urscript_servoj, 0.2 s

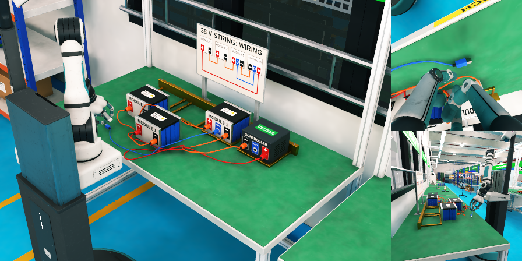R joints -55 16 135 -59 25 95, 381 301 67, 44 0 -90, 87 24 43, 20, tips 0 -12 145, -20 6 93, 12 17 146, -12 16 147, -26 -8 108. Torso joints 632. Base. Camera -841 -1497 1394, 60 59 -54, 71 -71 1
servoj([-0.9620, 0.2818, 2.3520, -1.0357, 0.4373, 1.6593])
rq_move(223)
set_thumb([0.000, -0.012, 0.145])
set_index([-0.020, 0.006, 0.093])
set_middle([0.012, 0.017, 0.146])
set_ring([-0.012, 0.016, 0.147])
set_little([-0.026, -0.008, 0.108])
set_torso([0.632])
set_base([0.000, 0.000, 0.0000])

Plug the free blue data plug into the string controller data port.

servoj([-0.8710, 0.2561, 2.3479, -0.7433, 0.3376, 1.3749])
set_thumb([0.000, -0.013, 0.146])
set_index([-0.020, 0.007, 0.093])
set_ring([-0.012, 0.017, 0.147])
